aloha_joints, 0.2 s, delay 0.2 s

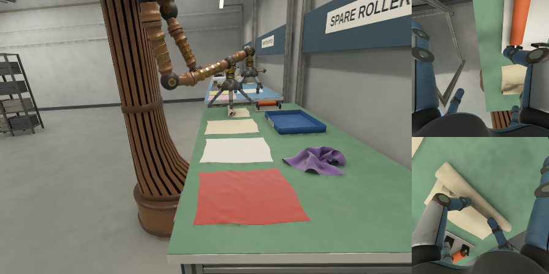R joints -83 8 56 102 -6 -106 -63, 490 25 874, 0 0 -100, 1 100 0, 59, tips 0 -40 179, 146 0 157, 1 39 179, -146 0 158. L joints 2 16 -4 96 1 -112 131, 641 235 932, 0 -1 -100, 64 -77 0, 139, tips 0 80 178, 140 0 163, 0 -79 179, -146 0 157. Torso joints 544. Base. Camera 436 -1435 1186, -9 93 -34, 100 7 -7
[0.041, 0.271, -0.062, 1.682, 0.022, -1.949, 2.286, 0.71, 0.000, 0.080, 0.178, 0.140, 0.000, 0.163, 0.000, -0.079, 0.179, -0.146, 0.000, 0.157, -1.455, 0.137, 0.970, 1.779, -0.113, -1.854, -1.108, 0.30, 0.000, -0.040, 0.179, 0.146, 0.000, 0.157, 0.001, 0.039, 0.179, -0.146, 0.000, 0.158, 0.544, 0.000, 0.000, 0.000]

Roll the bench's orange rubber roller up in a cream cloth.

[0.041, 0.272, -0.062, 1.681, 0.023, -1.950, 2.286, 0.72, 0.000, 0.080, 0.178, 0.146, 0.000, 0.157, 0.000, -0.079, 0.179, -0.146, 0.000, 0.157, -1.405, 0.182, 0.966, 1.735, -0.157, -1.834, -1.158, 0.31, 0.000, -0.040, 0.179, 0.146, 0.000, 0.157, 0.000, 0.040, 0.179, -0.146, 0.000, 0.158, 0.544, 0.000, 0.000, 0.000]
